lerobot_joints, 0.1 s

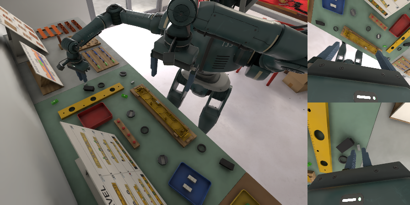R joints 75 87 -85 84 -90 80 -9, 383 -571 56, 1 0 -100, 10 -99 0, 19. L joints 125 5 -92 74 -57 101 -109, 415 -35 358, 0 0 -100, 0 -100 0, 110. Torso joints 367. Base. Camera 776 105 707, -56 -30 -77, -52 85 5
{"right_j1.pos": 75.1, "right_j2.pos": 86.7, "right_j3.pos": -84.8, "right_j4.pos": 84.0, "right_j5.pos": -89.5, "right_j6.pos": 79.8, "right_j7.pos": -8.7, "right_grip.pos": 17, "left_j1.pos": 124.9, "left_j2.pos": 5.1, "left_j3.pos": -91.8, "left_j4.pos": 73.7, "left_j5.pos": -56.7, "left_j6.pos": 100.5, "left_j7.pos": -108.7, "left_grip.pos": 100, "t1.pos": 367.2, "forward.pos": 0.0, "left.pos": 0.0, "turn_left.pos": 0.0}

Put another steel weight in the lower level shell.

{"right_j1.pos": 74.2, "right_j2.pos": 86.4, "right_j3.pos": -85.3, "right_j4.pos": 83.6, "right_j5.pos": -89.5, "right_j6.pos": 78.4, "right_j7.pos": -8.5, "right_grip.pos": 17, "left_j1.pos": 124.9, "left_j2.pos": 5.1, "left_j3.pos": -91.8, "left_j4.pos": 73.7, "left_j5.pos": -56.7, "left_j6.pos": 100.5, "left_j7.pos": -108.7, "left_grip.pos": 100, "t1.pos": 367.2, "forward.pos": -0.1, "left.pos": 0.1, "turn_left.pos": 0.0}
